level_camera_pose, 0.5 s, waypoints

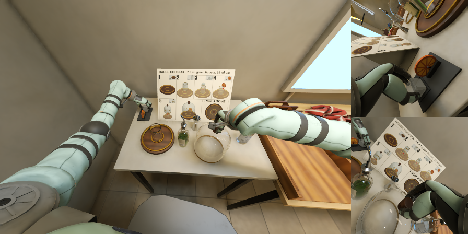R 160 383 283, -8 100 1, 14 0 99, 21, tips 13 22 104, 18 56 105, 3 56 105. L -210 530 566, 1 95 31, -100 0 4, 28, tips 13 -19 104, 17 -59 105, 3 -60 105. Base. Head 13 43. Camera 565, -1 74 67, 100 2 0
R540596321492600501514500599021t500500500i500500500m500500500 L447633391501595531400500504028t500500500i500500500m500500500 B500500500 E500500

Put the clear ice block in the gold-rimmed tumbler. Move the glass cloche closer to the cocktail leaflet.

R543591325492600501514500599006t502517495i500490497m500495498 L448616391502595530400500506013t501483495i500512497m500506498
